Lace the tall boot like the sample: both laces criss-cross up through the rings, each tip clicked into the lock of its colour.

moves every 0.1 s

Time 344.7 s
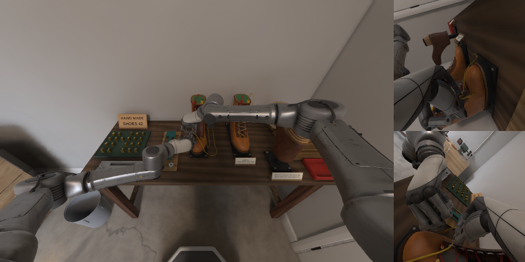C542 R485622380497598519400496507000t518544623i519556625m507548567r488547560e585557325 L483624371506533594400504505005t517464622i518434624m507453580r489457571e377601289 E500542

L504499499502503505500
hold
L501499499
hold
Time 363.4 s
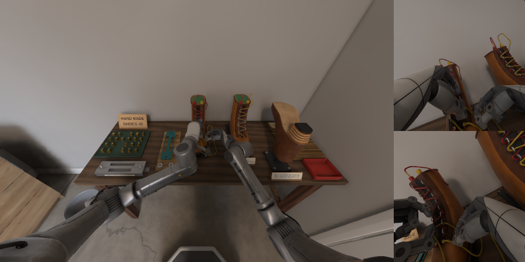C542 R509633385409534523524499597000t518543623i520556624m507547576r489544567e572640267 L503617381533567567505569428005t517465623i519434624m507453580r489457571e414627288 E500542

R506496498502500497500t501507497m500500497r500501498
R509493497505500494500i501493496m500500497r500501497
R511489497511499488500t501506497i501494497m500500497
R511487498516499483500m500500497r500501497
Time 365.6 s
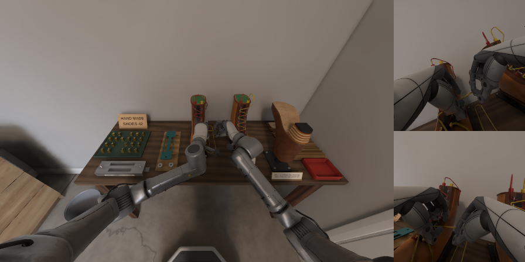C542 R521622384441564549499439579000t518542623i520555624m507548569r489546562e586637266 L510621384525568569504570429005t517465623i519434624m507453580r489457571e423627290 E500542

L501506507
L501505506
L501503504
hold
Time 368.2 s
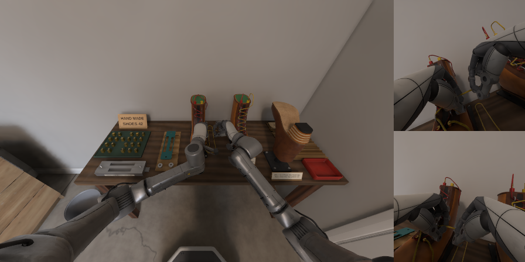C542 R520622384441564549499439579000t518543623i520556624m507548568r489547560e585637266 L509624386525568569504570429000t519456623i519441625m507453570r489455562e423627291 E500542

Lm500499498
R500499499 Lr500499499
Lm500499499r499499499
hold
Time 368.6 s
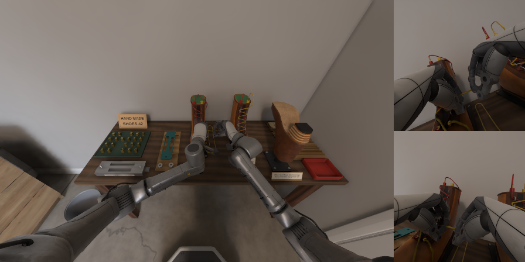C542 R520622384441564549499439579000t518543623i520556624m507548568r489547560e585637266 L509624386525568569504570429000t519456623i519441625m507452568r489454560e423627291 E500542

hold
Rt501509496i502492495 L499499499
Rt500502499i500498499
Rt500499500i500501500
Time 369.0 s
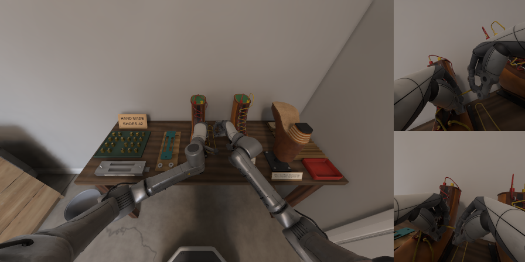C542 R520622384441564549499439579000t518542623i520556624m507548568r489547560e585637266 L509624386525568569504570429000t519456623i519441625m507451567r488454560e423627291 E500542

hold
Rt500498500i500501500
R499499499t499497500i499505500m500500503r500498504 Lt501491496
Rt499494499i499507499m500500505r500497507 Lt501491496
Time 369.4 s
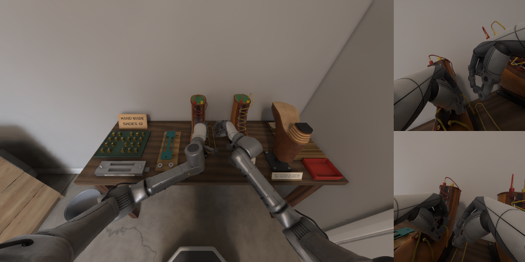C542 R520622384441564549499439579000t518540623i519559624m507548569r489545562e585637266 L509624387525568569504570429000t519456623i519441625m507451567r488454560e423627291 E500542

Rt499494499i499509499m500497506r500497507
Rm500499507r500499506 Lt501491497
Rm500501504r500500505 Lt501491497
R501498499m500501505 Lt501491497
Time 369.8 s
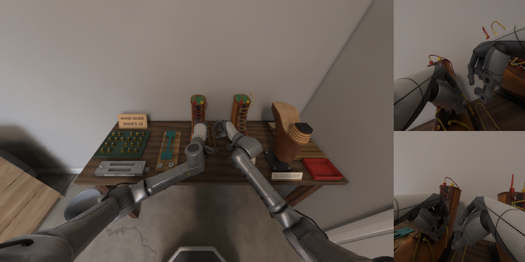C542 R520622384441564549499439579006t517535622i519567623m507547576r489544570e585637266 L509624386525568569504570429000t519456623i519441625m507451567r488454560e423627291 E500542

R505497497m500500502 L500498498
R510495495501500499500t500501500m500499503 L501496497
R515494492502499497500m500500502 L504492496502501501500
R518493489505497493500 L506487495504501503500
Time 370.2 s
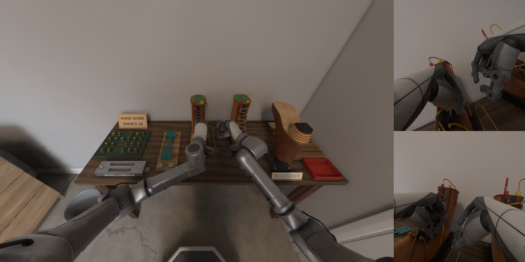C542 R525620382442565550496437578005t517535622i519567623m507547580r489544571e590635265 L510622386524567570502571430000t519456623i519441625m507451567r488454560e424627291 E500542

R518495484509495487500 L509480495508502506500
R517496479513493481500 L512473496511503508500
R516497475516492477500 L513469496513504509500t501491496e501488515
R514497475517491476500 L512467496513504509500t501491496e499485517
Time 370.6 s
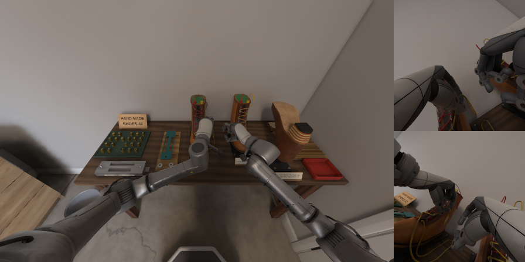C542 R533619374457569558469428562005t517535622i519567623m507547580r489544571e606629259 L515610385520558579490581443000t519456623i519441625m507451567r488454560e424624295 E500542

R508498478517490475500 L509463497514504509500t501491496e497484517
R500499481516490475500 L506460498513504508500t501491497e496483517
R493498483517491475500 L502457499512504508500t501491497e494481518
R490498484517491475500 L500454499512503508500e492478519
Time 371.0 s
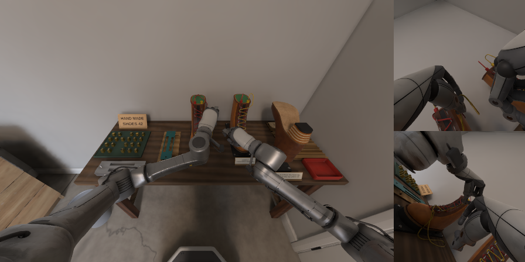C542 R534618366474565571436433538005t517535622i519567623m507547580r489544571e618620257 L517593385518545588477588460000t519456623i519441625m507451567r488454560e422616302 E500542

R489498485517490475500 L499453499513503508500e492476519
R489499486516491476500 L500452499512503508500t501491496e493475519
R489499488514492478500 L501450499510503507500t501491496e495473519
R490499491511493482500 L503446499508502505500e499471520
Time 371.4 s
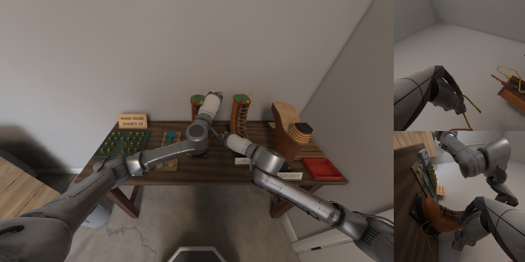C542 R530618362486555582413454515005t517535622i519567623m507547580r489544571e623614260 L518572385517532593465590475000t519456623i519441625m507451567r488454560e419606310 E500542

R491499495508495487500 L504440499505501503500e504468522
R491499497506496491500 L505437498503501501500t501491497e508465523
R491499498505497492500 L506436498502501501500e510462522
R491499498505497492500 L506435498502501501500e511460521
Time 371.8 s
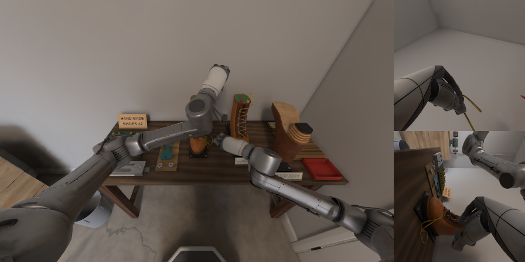C542 R527618361489549587406466507005t517535622i519567623m507547580r489544571e625610264 L521545385517529594462590480000t518456623i519441625m507451567r488454560e422591320 E500542

R491498498505497493500 L506436498502500501500e512458519
R492499498505497493500 L506435498502500501500e512457517
R492499498505497493500 L506436498502500501500e512455515
R492500498505497492500 L505436498502501501500e513453513
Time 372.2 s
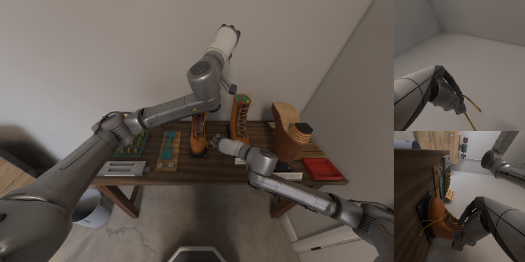C542 R523617361490543590403476501005t517535622i519567623m507547580r489544571e624608268 L524518385517526595461590482000t518456623i519441625m507451567r488454560e427572327 E500542

R491499498505497492500 L505435498e512453510
R491498498505497493500 L505435498502500501500e511453507
R491499498505497493500 L505435497502500501500e513451505
R492499498505497493500 L505436497502500501500e513453502
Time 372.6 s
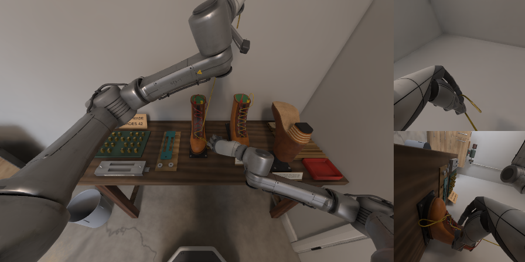C542 R520617360491537592401487495005t517535622i519567623m507547580r489544571e624606272 L527491385517525595459590484000t518456623i519441625m507451567r488454560e433551331 E500542

R492499498505497492500 L505435498502501501500e514452499
R492499498505498493500 L505437498502501501500e513455497
R493499499504498494500 L504440498e514458495
R494499499503498495500 L505445498502500500500e514461493
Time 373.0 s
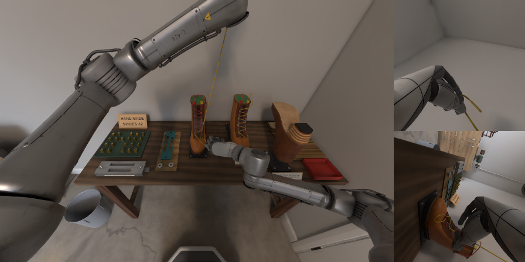C542 R518617360491532594400497492005t517535622i519567623m507547580r489544571e623604275 L529468385518524596458589485000t518456623i519441625m507451567r488454560e439531329 E500542

R496500498502499496500 L505455498e513469493
R497499498501499498500 L503464498e510475493
L501476498
L500486498
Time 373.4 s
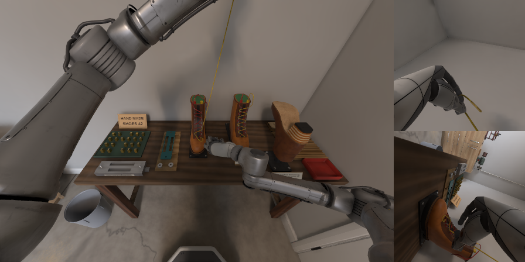C542 R516617360491530595400500490005t517535622i519567623m507547580r489544571e623603277 L531452385518523596458590486000t519456623i519441625m507451567r488454560e443518327 E500542

L499494499
hold
hold
hold
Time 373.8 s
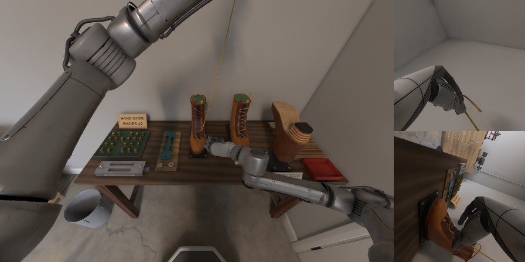C542 R516617360491531595400500490005t517535622i519567623m507547580r489544571e623603277 L532451385518522596458590487000t519456623i519441625m507451567r488454560e444517326 E500542

hold
hold
L498499498
hold
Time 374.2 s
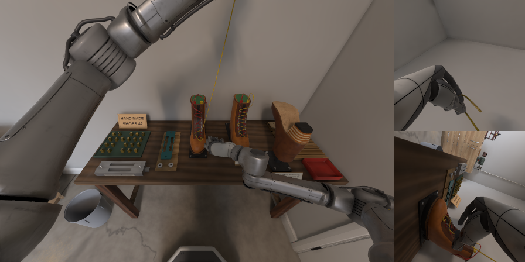C542 R517617360491531595400500490005t517535622i519567623m507547580r489544571e623603277 L532451385518522596458590487000t519456623i519441625m507451567r488454560e444517326 E500542

hold
L498499498
hold
hold
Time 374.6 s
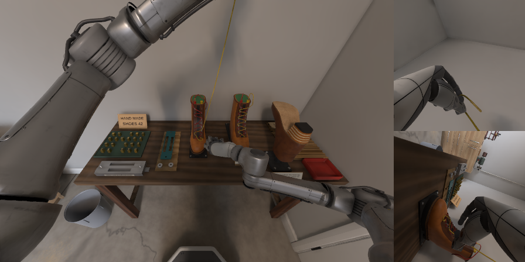C542 R517617360491531595400500490005t517535622i519567623m507547580r489544571e623603277 L532451385518522596458590487000t519456623i519441625m507451567r488454560e444517326 E500542

hold
hold
hold
hold
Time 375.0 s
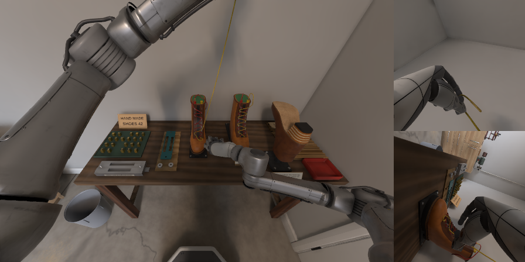C542 R517617360491531595400500490005t517535622i519567623m507547580r489544571e623603277 L532451385518522596458590487000t519456623i519441625m507451567r488454560e444517326 E500542

hold
hold
hold
hold
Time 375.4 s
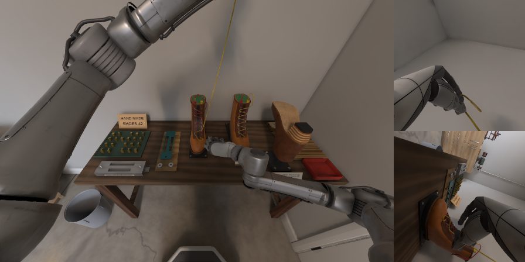C542 R517617360491531595400500490005t517535622i519567623m507547580r489544571e623603277 L532451385518522596458590487000t519456623i519441625m507451567r488454560e444517326 E500542

hold
hold
hold
hold
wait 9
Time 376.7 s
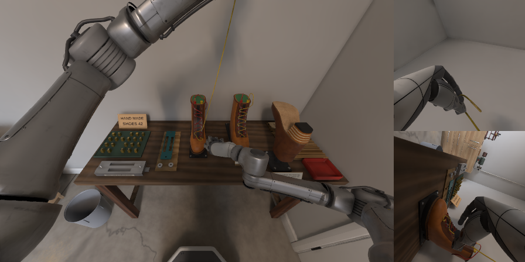C542 R517617360491531595400500490005t517535622i519567623m507547580r489544571e623603277 L532451385518522596458590487000t519456623i519441625m507451567r488454560e444517326 E500542

L499497498
L499494498
L499493498
L499493498
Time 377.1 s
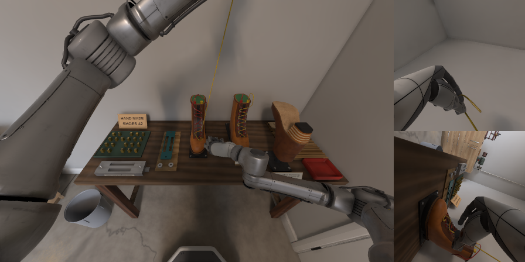C542 R517617360491531595400500490005t517535622i519567623m507547580r489544571e623603277 L532449385518522596458590487000t519456623i519441625m507451567r488454560e444516326 E500542

L500493498
L500493498
L500493498
L499493498
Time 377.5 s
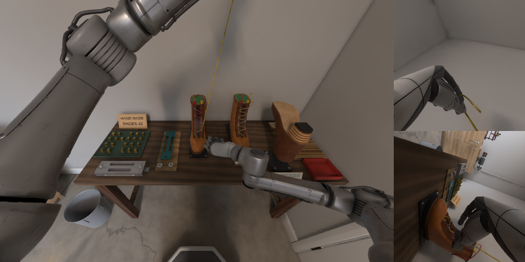C542 R517617360491531595400500490005t517535622i519567623m507547580r489544571e623603277 L532447385518523596458590487000t519456623i519441625m507451567r488454560e445514325 E500542

L499493498
L499493498
L500493498
L500493498
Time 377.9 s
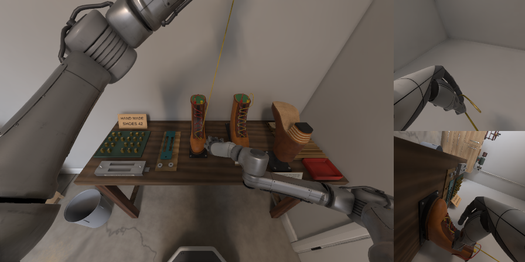C542 R517617360491531595400500490005t517535622i519567623m507547580r489544571e623603277 L533444385518522596458590487000t519456623i519441625m507451567r488454560e446513324 E500542

L499493498
L499493498
L499493498
L499493497
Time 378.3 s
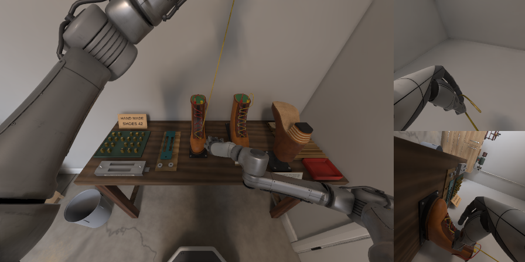C542 R517617360491531595400500490005t517535622i519567623m507547580r489544571e623603277 L533442385518523596458590487000t518456623i519441625m507451567r488454560e447511324 E500542

L499492497
L499491497
L498499497
hold
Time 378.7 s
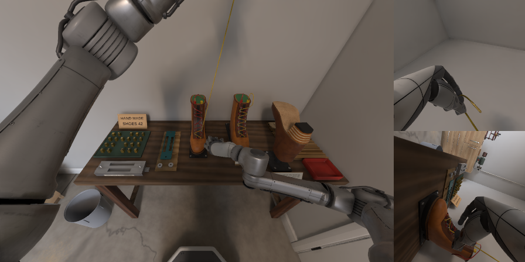C542 R516617360491531595400500490005t517535622i519567623m507547580r489544571e623603277 L533441384518522596458590487000t518456624i519441625m507451567r488454560e448510323 E500542

Lt501490496
Lt501490496
Lt501490496
Lt501490496
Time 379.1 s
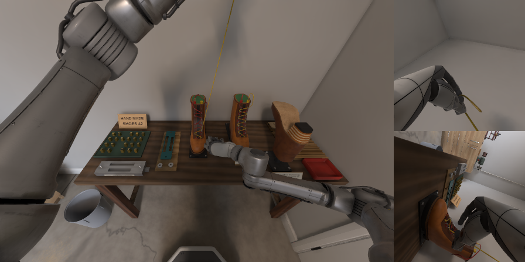C542 R517617360491531595400500490005t517535622i519567623m507547580r489544571e623603277 L533441384518522596458590487000t518456623i519441625m507451567r488454560e448511323 E500542

hold
Lt501491497
L498503499499501502500
L498512500497503504500
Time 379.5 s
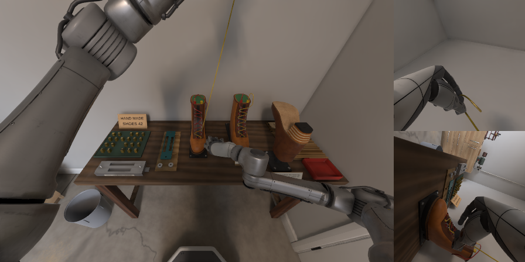C542 R516617360491531595400500490005t517535622i519567623m507547580r489544571e623603277 L533443385518524595456589486000t518456623i519441625m507451567r488454560e447511324 E500542

L498526503493505506500t501491496
L498542507489508509500t501491496
L497555508487509512500t501491496e476518507
L495563506487509512500t501491497e473521507
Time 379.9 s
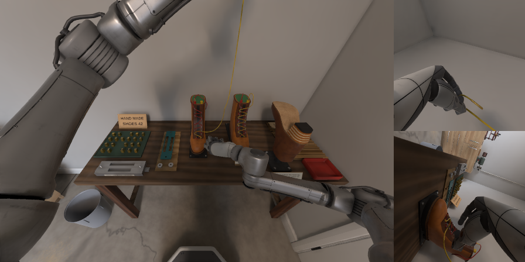C542 R516617360491531595400500490005t517535622i519567623m507547580r489544571e623603277 L533460387523538589444581480000t519456623i519441625m507451567r488454560e440516326 E500542

L494567503488509511500t501491497e473526507
L493570501489508510500t501491497e473529506
L493571500490507509500e475530505
L493572500490507509500e475530503
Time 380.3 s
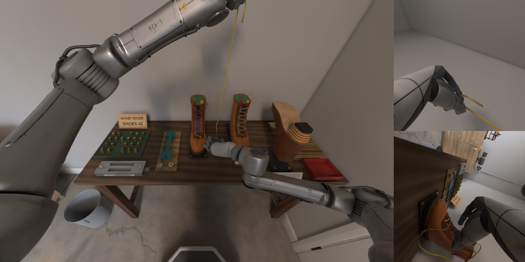C542 R517617360491531595400500490005t517535622i519567623m507547580r489544571e623603277 L531495388526557578429566476000t519456623i519441625m507451567r488454560e428528329 E500542

L493572500490507509500
L492573500490507509500
L493572500490507509500
L493572500490507509500
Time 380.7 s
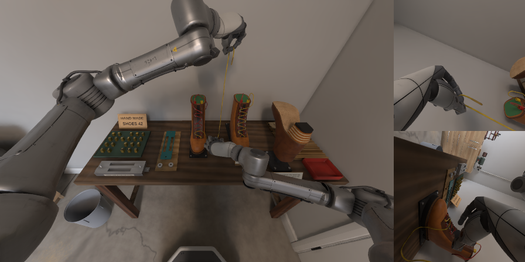C542 R517617360491531595400500490005t517535622i519567623m507547580r489544571e623603277 L528527388525570567419553475000t519456623i519441625m507451567r488454560e419541329 E500542

L493572500490507509500
L493572500490507509500
L494572500490507509500e490519497
L494572500490507509500
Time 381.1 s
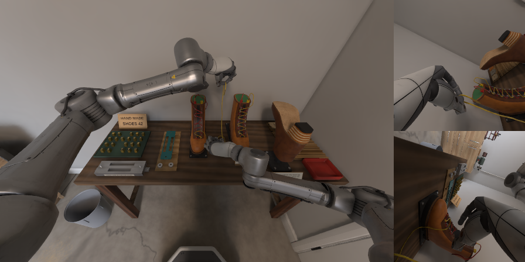C542 R517617360491531595400500490005t517535622i519567623m507547580r489544571e623603277 L526555388522581555411540477000t519456623i519441625m507451567r488454560e414552328 E500542

L493572500490507509500
L493573500490507508500
R499499500 L493572500490507508500
R499500501 L493570500491507509500
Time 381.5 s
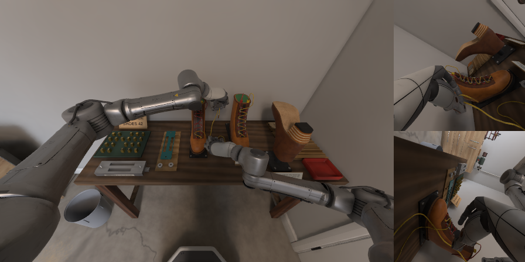C542 R517617360491531595400500490005t517535622i519567623m507547580r489544571e623603277 L523591388515591539404523483000t519456623i519441625m507451567r488454560e413561327 E500542

R499501506 L492561498491507509500
R499504514 L490551496490506509500
R498506522 L487539494491506509500
R497508527 L485530493491507509500
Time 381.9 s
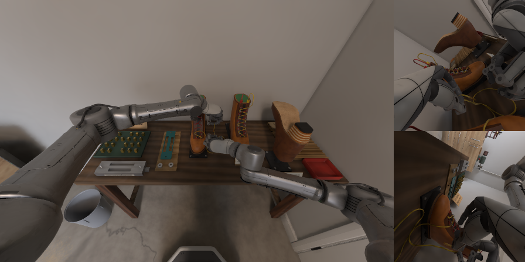C542 R516619368491530595400500490005t517535622i519567623m507547580r489544571e621603280 L518613386506597525401508491000t519456623i519441625m507451567r488454560e415564327 E500542

R497507525500500500500 L486520493492506507500
R498505518 L490512494494504505500
R499502510 L494506495497502503500
hold
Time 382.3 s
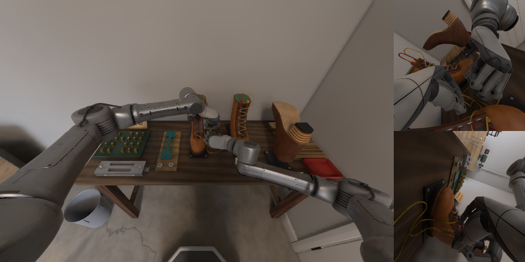C542 R516622375491531595400500490005t517535622i519567623m507547580r489544571e618604283 L515618384501598518400501496000t519456623i519441625m507451567r488454560e417564327 E500542

hold
R499499499 L499499499
hold
hold
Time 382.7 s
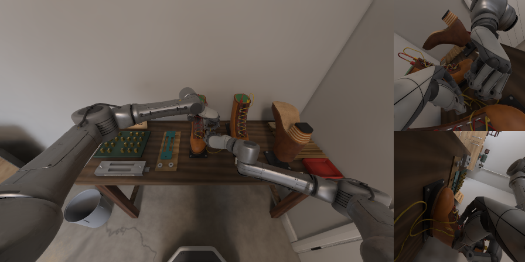C542 R516622375491531595400500490005t517535622i519567623m507547580r489544571e617604283 L514619384500598518400501496000t519456623i519441625m507451567r488454560e416564327 E500542

hold
L500499500
hold
hold
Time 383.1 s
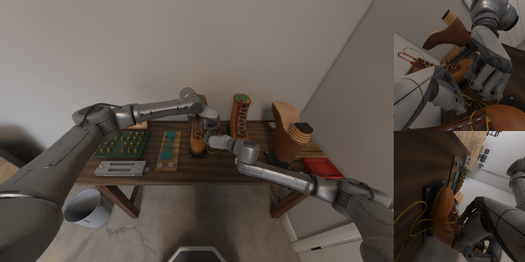C542 R516622375491531595400500490005t517535622i519567623m507547580r489544571e617604283 L515619384500598518400501496000t519456623i519441625m507451567r488454560e417564327 E500542

hold
hold
hold
hold
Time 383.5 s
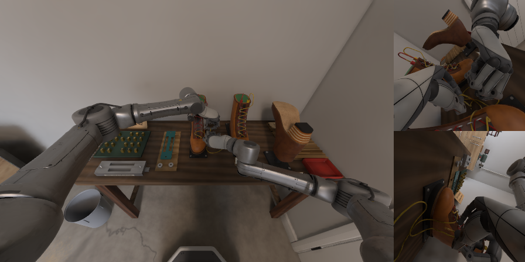C542 R516622375491531595400500490005t517535622i519567623m507547580r489544571e617604283 L515619384500598518400501496000t519456623i519441625m507451567r488454560e417564327 E500542

R498501504503500502500
R497503509505500503500
R497504512505500503500
R497504512
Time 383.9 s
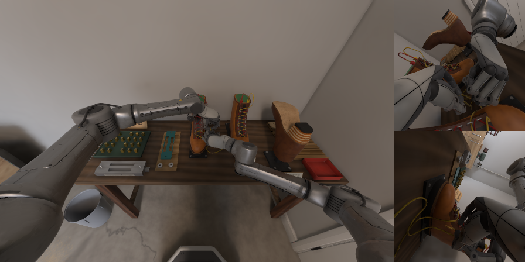C542 R515623379490525596401497490005t517535622i519567623m507547580r489544571e614610281 L515619384500598518400501496000t519456623i519441625m507451567r488454560e417564327 E500542

R498503510502500501500
R499501506
R499500502
hold
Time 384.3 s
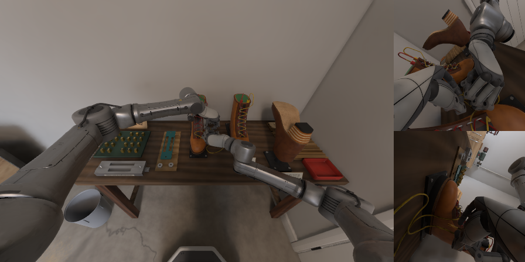C542 R515624382489524597401496490005t517535622i519567623m507547580r489544571e611612281 L515619384500598518400501496000t519456623i519441625m507451567r488454560e417564327 E500542

hold
Rt500501500i500499500
Rt501505500i500496500
hold
Rt501505500i500495500
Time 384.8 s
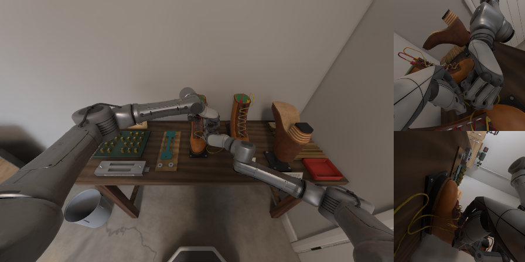C542 R515624382489524597401496490000t518539622i519564624m507547580r489544571e611612281 L515619384500598518400501496000t519456623i519441625m507451567r488454560e417564327 E500542

Rt501505500i501495500
Rt501505500
Rt501505500i501495500
Rt500502500i500498500
